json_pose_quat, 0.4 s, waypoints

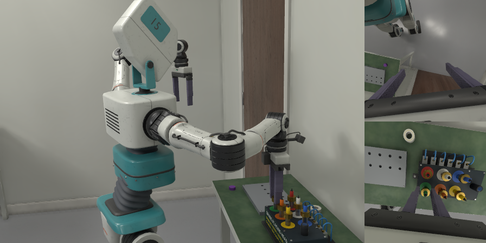R 347 -422 110, 0 0 -100, -39 -92 0, 35. L 360 255 343, 0 0 -100, 0 100 0, 128. Base. Camera -417 -1294 652, 43 87 -23, 89 -45 -5
{"right": {"position": [0.347, -0.422, 0.110], "rotation": [0.001, 0.980, -0.200, -0.001], "gripper": 0.035}, "left": {"position": [0.360, 0.255, 0.343], "rotation": [0.000, -0.001, 1.000, 0.000], "gripper": 0.128}, "base": [0.000, 0.000, 0.000]}

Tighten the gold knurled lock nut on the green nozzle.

{"right": {"position": [0.346, -0.423, 0.111], "rotation": [0.000, 0.970, 0.242, -0.001]}}
